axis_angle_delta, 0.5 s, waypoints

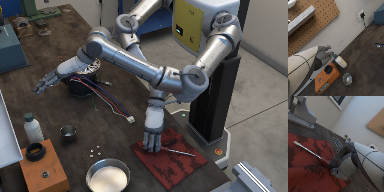R 550 415 908, 20 17 -97, 62 74 26, 16, tips 15 31 134, 28 63 135, 6 64 135, -12 64 131. L 770 170 1104, 9 -2 -100, -97 24 -9, 39, tips 30 -105 101, 29 -155 105, 5 -166 110, -19 -157 105. Camera 959 1057 1810, -37 -66 -65, -87 49 0

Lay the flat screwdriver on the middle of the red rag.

right position: -0.1 0.0 0.2; rotation: 0.40 -0.09 -0.91 0.1; gripper: 0.2; thumb: 0.6 4.7 -2.2; index: -0.8 -2.6 -1.1; middle: -0.1 -1.5 -0.6; ring: 0.0 -0.7 -0.3
left position: -0.1 0.0 0.1; gripper: 3.9; thumb: 0.0 0.0 0.0; index: 0.1 0.0 0.1; middle: 0.0 0.0 0.0; ring: 0.0 0.0 0.0
